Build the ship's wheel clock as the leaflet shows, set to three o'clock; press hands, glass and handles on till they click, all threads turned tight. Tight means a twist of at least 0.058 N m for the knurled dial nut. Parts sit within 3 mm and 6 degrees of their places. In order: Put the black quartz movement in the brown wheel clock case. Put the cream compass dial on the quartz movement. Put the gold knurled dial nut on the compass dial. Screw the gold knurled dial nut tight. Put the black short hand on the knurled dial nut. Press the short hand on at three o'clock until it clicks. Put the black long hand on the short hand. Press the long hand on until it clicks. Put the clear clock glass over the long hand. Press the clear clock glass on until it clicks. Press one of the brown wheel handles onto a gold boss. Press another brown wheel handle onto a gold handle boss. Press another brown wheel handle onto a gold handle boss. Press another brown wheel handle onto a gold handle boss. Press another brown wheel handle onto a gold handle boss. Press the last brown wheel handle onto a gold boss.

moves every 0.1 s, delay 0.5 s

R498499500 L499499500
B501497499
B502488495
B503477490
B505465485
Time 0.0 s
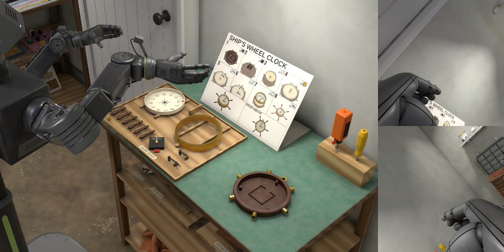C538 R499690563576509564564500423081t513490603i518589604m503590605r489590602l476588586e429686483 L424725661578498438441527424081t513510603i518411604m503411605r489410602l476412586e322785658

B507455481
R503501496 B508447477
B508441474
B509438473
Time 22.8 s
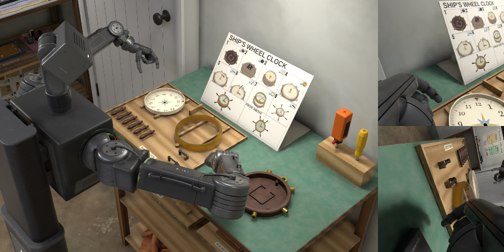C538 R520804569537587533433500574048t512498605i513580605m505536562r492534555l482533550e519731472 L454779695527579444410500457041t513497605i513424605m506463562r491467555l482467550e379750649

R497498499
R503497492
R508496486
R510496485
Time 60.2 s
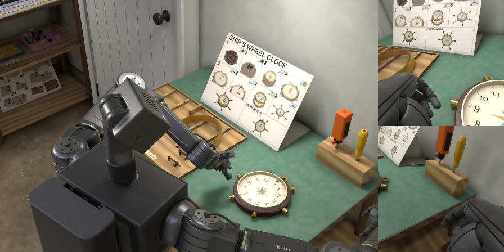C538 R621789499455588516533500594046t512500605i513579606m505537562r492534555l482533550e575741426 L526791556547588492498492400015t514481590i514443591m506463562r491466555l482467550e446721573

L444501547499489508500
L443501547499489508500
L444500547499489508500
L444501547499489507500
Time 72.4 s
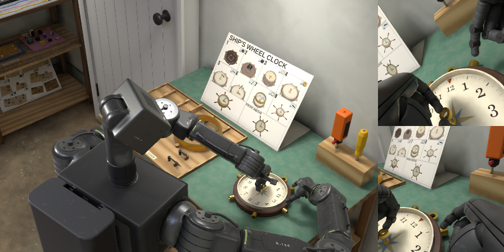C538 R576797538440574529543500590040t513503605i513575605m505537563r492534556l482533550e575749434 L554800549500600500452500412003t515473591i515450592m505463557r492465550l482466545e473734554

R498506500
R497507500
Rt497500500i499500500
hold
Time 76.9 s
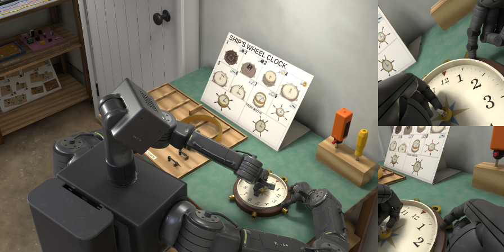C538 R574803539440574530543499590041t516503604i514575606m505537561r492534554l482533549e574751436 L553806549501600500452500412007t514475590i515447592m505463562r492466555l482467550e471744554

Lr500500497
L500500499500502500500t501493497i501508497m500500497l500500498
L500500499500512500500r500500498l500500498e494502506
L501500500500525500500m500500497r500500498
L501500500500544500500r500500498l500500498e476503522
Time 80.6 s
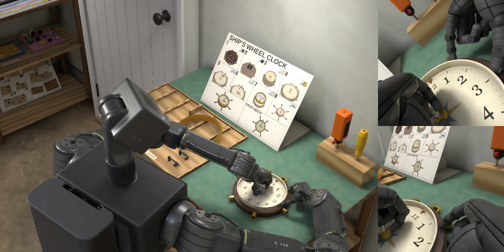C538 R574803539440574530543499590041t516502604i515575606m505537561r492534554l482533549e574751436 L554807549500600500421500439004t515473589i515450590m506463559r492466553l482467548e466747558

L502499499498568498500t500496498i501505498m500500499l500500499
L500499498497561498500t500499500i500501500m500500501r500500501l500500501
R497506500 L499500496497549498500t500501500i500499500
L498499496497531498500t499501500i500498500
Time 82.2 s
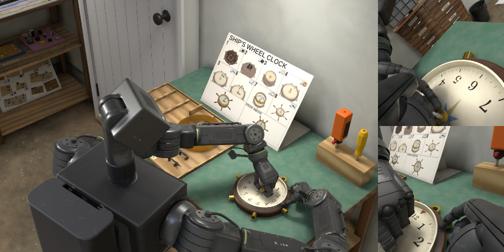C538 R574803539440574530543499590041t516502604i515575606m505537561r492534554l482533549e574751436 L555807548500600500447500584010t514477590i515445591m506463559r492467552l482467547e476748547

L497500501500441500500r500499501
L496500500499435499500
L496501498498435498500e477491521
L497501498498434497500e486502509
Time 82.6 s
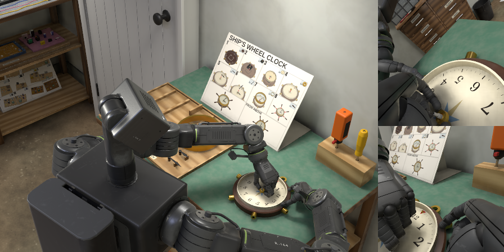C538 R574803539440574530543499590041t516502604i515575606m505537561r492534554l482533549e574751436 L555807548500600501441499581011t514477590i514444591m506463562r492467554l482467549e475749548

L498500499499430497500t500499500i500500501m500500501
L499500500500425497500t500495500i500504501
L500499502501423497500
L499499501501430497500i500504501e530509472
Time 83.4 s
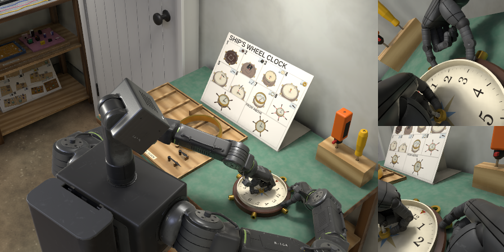C538 R574803539440574530543499590041t516502604i515575606m505537561r492534554l482533549e574751436 L554807548498600499408498460007t514475590i515447591m506464562r492466555l482467550e461748562

L500500501500551501500t501494497i501507497r500500497
L500500501500566501500t501492497i501507497m500500497l501500498e474486527
L500500500499574501500m500500497r500500498
L500500500499574500500r500500498l500500498
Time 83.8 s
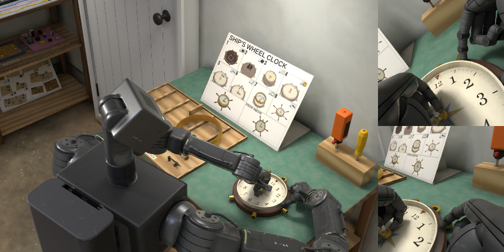C538 R574803539440574530543499590041t516502604i515575606m505537561r492534554l482533549e574751436 L554807548501600500444501417005t514473590i515448591m506463563r492466555l482467550e468750554

L501499500499570499500m500500497r500500498l500500498
L501499501499567498500
L501499501499568498500m500500497r499500498l500500498
L501499499498568498500t501495498i501505498m500500499r500500499l500500499
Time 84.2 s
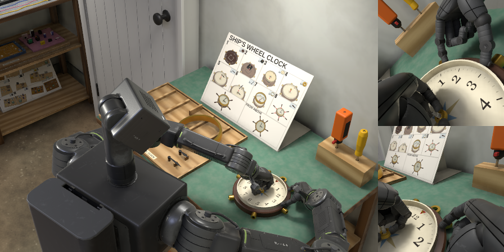C538 R574803539440574530543499590041t516502604i515575606m505537561r492534554l482533549e574751436 L554807548499600500411499455003t515473590i515450590m506463559r492466552l483467547e463748560

L501499497497561498500t500499499i500501499m500500501r500500501l500500501
L500499496497545498500t499501500i500499500
L499500497498517498500t499501500i500499500r500500501
L499500499499488499500t499502500i500498500e488500512
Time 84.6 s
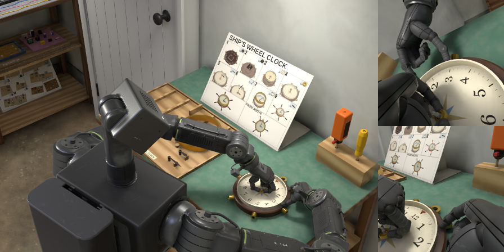C538 R574803539440574530543499590041t516502604i515575606m505537561r492534554l482533549e574751436 L554807549497600502404497529003t515472590i515450591m506463555r492466550l483467545e461746562

L499500501500460500500t499502500i499497500
L498500502500443500500t499503500
L497500500499436499500i500498500m500500501
L496500498499435498500t500501500e476496520
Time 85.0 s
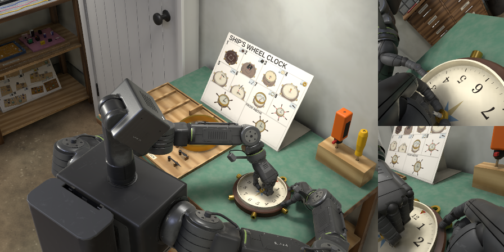C538 R574803539440574530543499590041t516502604i515575606m505537561r492534554l482533549e574751436 L555807548500600501438499578005t515474590i515449591m506463556r492466551l482467546e471750552

L497500497498433498500e487506507
L498500498499429497500t500499500i499499501m500500505r500500504l500500503
L500499501500425497500t501495500i500503501m499500506r500500505l500500504
L500499502501423497500e524513476
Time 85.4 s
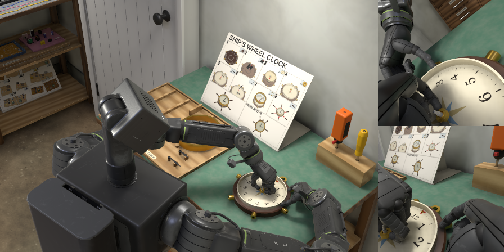C538 R574803539440574530543499590041t516502604i515575606m505537561r492534554l482533549e574751436 L555807549498600502413497549009t514477590i515447590m506463556r492466551l482467546e465749558

L500499502501430498500i500498501e530507472
L499499501502442498500t500498500e531500472
L498499501502468499500t500500499i500502500
L499499501501496500500t500497498i500506498m500500498r500500498l500500499
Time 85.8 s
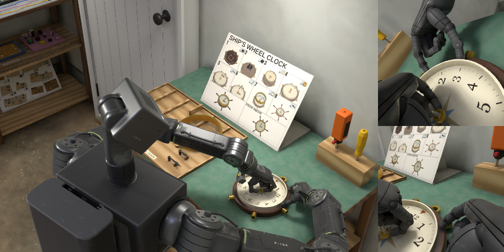C538 R574803539440574530543499590041t516502604i515575606m505537561r492534554l482533549e574751436 L553807548498600500402498479009t514477590i515446590m506464559r492466553l482467547e459748562

L499500501500527501500t501494497i501509497m501500497l500500498e489493514
L500500501500551501500r500500497l501500498
L500500500500566501500t501493497i501507497m500500497l501500498
L500500499500574500500r500500498l501500498e477486523
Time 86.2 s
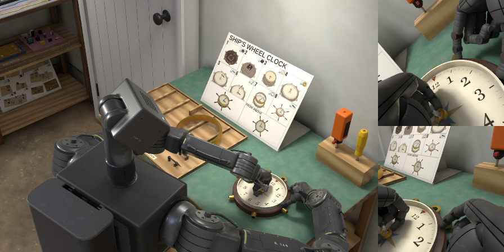C538 R574803539440574530543499590041t516502604i515575606m505537561r492534554l482533549e574751436 L554807548501600499440500420006t514473590i515446591m505463563r492466556l482467550e467751556

L500500499499574500500m500500497r500500498l500500498
L501499500499570499500i501507498r500500498l500500498
L502499501499567498500m500500497r499500498l500500498
L502499500499568498500
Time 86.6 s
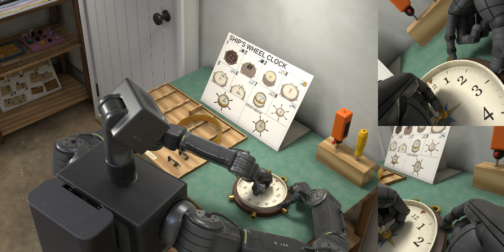C538 R574803539440574530543499590041t516502604i515575606m505537561r492534554l482533549e574751436 L554807549500600500421500439003t515472589i515449590m506463560r492466553l482467548e465750557

L502499499498568498500t501495498i501505498m500500499r500500499
L501499497497561498500t500499499i500501499m500500501r501500501l500500501
L500499496497549498500t499500500i500499500m500500502
L499499496497531498500t499501500i500498500r500500501
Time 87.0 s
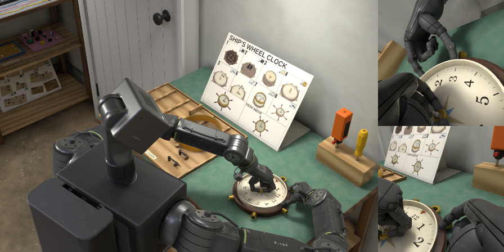C538 R574803539440574530543499590041t516502604i515574606m505537561r492534554l482533549e574751436 L554807548497600501401497512003t514472589i515449590m506463556r492466551l482467545e460746563

Lt499501500i500498500
L498499498499506500500t499502500i500497499
Lt499502500
Lt499502499
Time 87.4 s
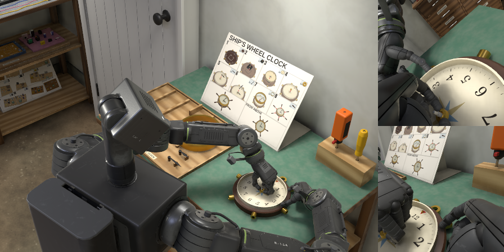C538 R574803539440574530543499590041t516502604i515575606m505537561r492534554l482533549e574751436 L555807549499600502431498572004t515473590i515449591m505463555r492467550l482467545e468750555

hold
Lt500500499
Li500500501
L499500500500492500500t500500501i499499501m500500503r500500502l500500501
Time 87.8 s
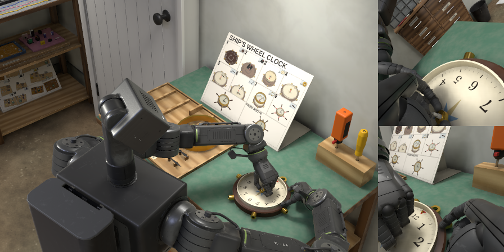C538 R574803539440574530543499590041t516502604i515575606m505537561r492534554l482533549e574751436 L555807548501600500446501584008t515475590i515447590m505463557r492467551l482467546e475749547

L499500501500480500500
L499500502501462500500l500500501e462504539
L498500502501446500500r500500501l500500501
L497500501500437499500m500500501r500500501l500500501
L496500498498435498500r500500501l500500501e472490527
L496500497498435497500i500499501m500500501r500500501l500500502e481501514
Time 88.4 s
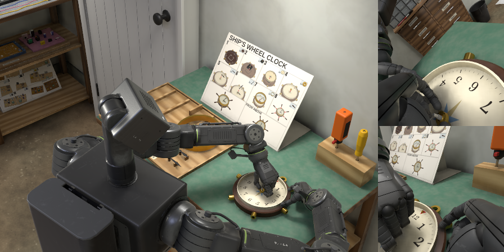C538 R574803539440574530543499590041t516502604i515575606m505537561r492534554l482533549e574751436 L555807548500600500446500584010t514477589i515445591m505464557r492467551l482467546e475749547

L498500498498432497500e493511501
L499499500499427497500t501496500i500502501m500500502r499500502l500500502
L500499502500424497500t501495500i500503501
L500499501501426498500i500503501e530507473
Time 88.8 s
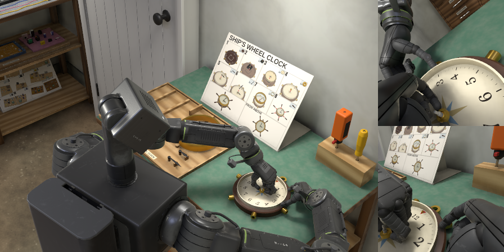C538 R574803539440574530543499590041t516502604i515575606m505537561r492534554l482533549e574751436 L555807549498600503413497548010t514477590i515445590m505464560r492467553l482467547e464748559

L499499501501435498500i500498501e533500472
L499499501502453499500t500502500i500500501
L499499501502482500500t500499499i500503499m500500499r500499499l501500499
L499500501501512500500t501495497i501507497m500500497r500500497l501500498e496493507
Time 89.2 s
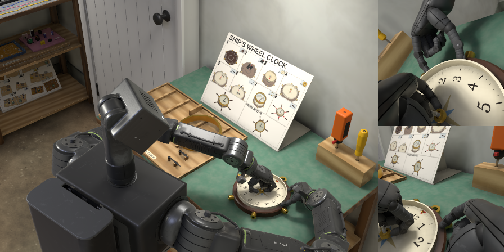C538 R574803539440574530543499590041t516502604i515575606m505537561r492534554l482533549e574751436 L553807548498600500402498479009t514476590i515445590m505464561r492467554l482467549e459749562

L499500501500541501500t501493497i502508497
L499500501500560501500t501496498i501505498m500500497r500500498l501500498
L500500500500571501500t500495498m500500497r500500498l501500498
L500500500500574500500i500505498r500500498
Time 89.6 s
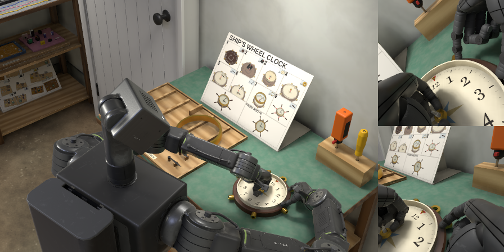C538 R574803539440574530543499590041t516502604i515575606m505537561r492534554l482533549e574751436 L554807548501600499440500420006t515473591i515446591m505464562r491467555l482467550e467751555

L501499500499572499500t500494498m500500497r500500498l500500498
L501499501499568498500r500500498l500500498
L502499501499567498500t500493497i501507498m500500498r500500498
L502499501499569498500i501506498m500500498
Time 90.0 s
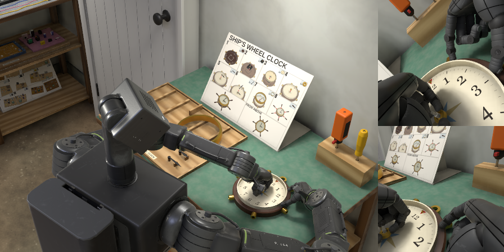C538 R574803539440574530543499590041t516502604i515575606m505537561r492534554l482533549e574751436 L554807548499600500421499439003t515472590i516450591m505464559r491467553l482467548e464749559

L502499499498565498500t500497499i500503499m500500499
L501499498497556498500t499500500i500499500m500500501r500500501l500500501
L501499497497532498500t499501500i500498500
L500499498498503499500t499501499
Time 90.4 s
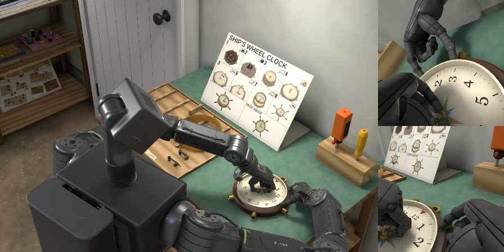C538 R574803539440574530543499590041t516502604i515575606m505537561r492534554l482533549e574751436 L554807548497600501401497512003t515472590i515450590m505464556r492467550l482467545e460747563

L499500500499473500500t499502500i500498500e476500524
L498500501500450500500i499497500
L498500500499439499500t499502500
L496500498498435498500e472489527
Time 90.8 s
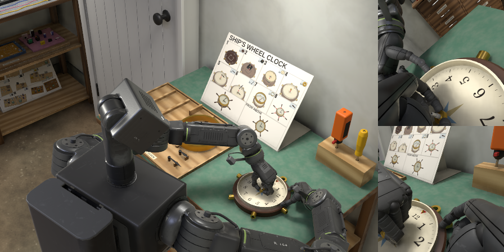C538 R574803539440574530543499590040t516503604i515575606m505537561r492534554l482533549e574751436 L554807549499600502431498572004t516473590i515450591m505464554r492467550l482467545e469750554

L497500497498435498500t500500499i500499500e482501513
L497500498498431498500
L499499500499427497500t500496501i500502502m500500507r500499505l500500504
L500499502501424497500t500496501i500503502
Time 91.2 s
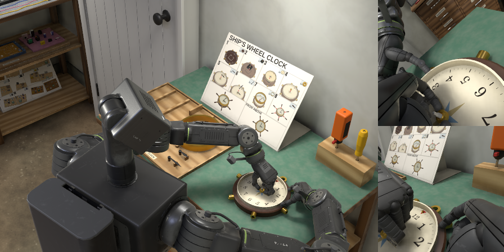C538 R574803539440574530543499590041t516502604i515575606m505537561r492534554l482533549e574751436 L555807549499600502422498563008t515476590i515447591m505463555r492467550l482467546e467750556

L500499502501426498500t500496501i500498502e530507473
L499499501501435498500e532500472
L498499501501453499500t500498500
L499500501502482500500t500502499i500502500
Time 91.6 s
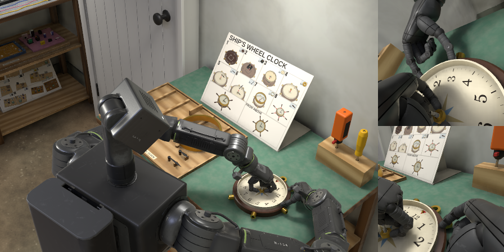C538 R574803539440574530543499590041t516503604i515575606m505537561r492534554l482533549e574751436 L554807548498600500400498499009t515476590i515446590m505463555r492467550l482467546e459748563

L499500501501511501500t500499498i500506498m500500499r500500499l501500499
L500501501501540501500t501495496i501509496m500500497r500500497l501500498e482492520
L500500501500559501500t501493496i502508496
L500500500500571501500i501507497m500500497l500500498
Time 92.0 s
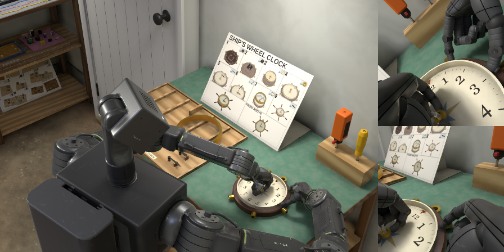C538 R574803539440574530543499590041t516503604i515575606m505537561r492534554l482533549e574751436 L554807548500600499430499429005t515473591i515446591m505464562r492466555l482467550e465751557

L500499500499574500500t500493498m500500497r500500498l500500498
L500499500499572499500r500500498
L501499500499568498500m500500497r500500498l500500498
L502499501499567498500r500500498
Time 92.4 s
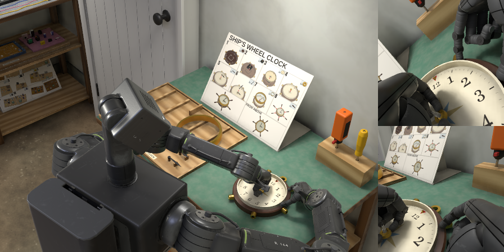C538 R574803539440574530543499590041t516503604i515575606m505537561r492534554l482533549e574751436 L554807548500600500432500426004t515473590i515449591m505463561r492466554l482467549e466750556

L502499500499569498500t501494498i501506498m500500498
L502499498498565498500t500497499i500503499m500500501
L501499497497556498500t499500500i500499500r500500501l500500501
L500499496497539499500t499501500
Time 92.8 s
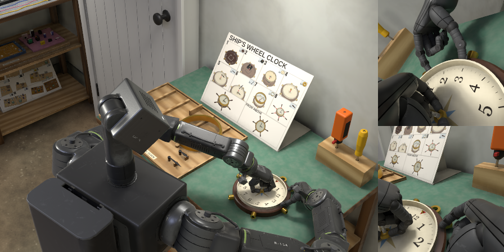C538 R574803540440574530543499590041t516502604i515575606m505537561r492534554l482533549e574751436 L554807548497600501400498494003t514472589i515449590m505463557r492466551l482467546e460746563

L499499496498523499500t499501500i500498500
Lt499502500i499497500
Lt499502500
Li500498500
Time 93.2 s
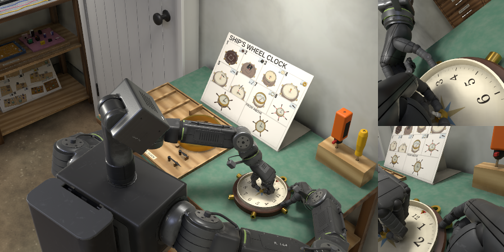C538 R574803539440574530543499590041t516503604i515575606m505537561r492534554l482533549e574751436 L554807549499600503421497561003t515472590i515449591m505463555r492466550l482467545e466750557

Lt499501499
hold
L499500501500491501500
L499500501500480501500t500499499e478503523
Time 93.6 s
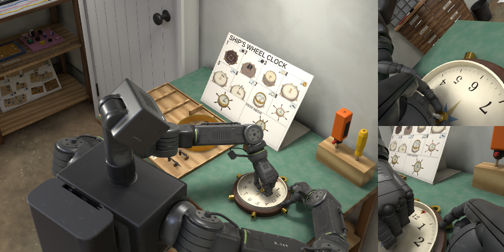C538 R574803539440574530543499590041t516503604i515575606m505537561r492534554l482533549e574751436 L555807548501600500446500584007t514475591i515447591m505463557r492466551l482467546e475749548

L499500502500462500500
L498500502500447500500
L497500501499437499500
L497500499499435498500e472489527
